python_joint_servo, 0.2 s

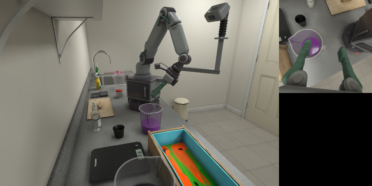R joints -61 36 116 -27 61 -21, 212 205 202, 12 -60 -79, -98 -21 0, 80. Camera 916 538 459, -80 -50 -32, -52 85 -2
arm.servo_j([-1.066, 0.633, 2.024, -0.472, 1.066, -0.359])
arm.gripper.move(0.080)

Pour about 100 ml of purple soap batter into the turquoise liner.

arm.servo_j([-1.065, 0.639, 2.027, -0.475, 1.057, -0.356])
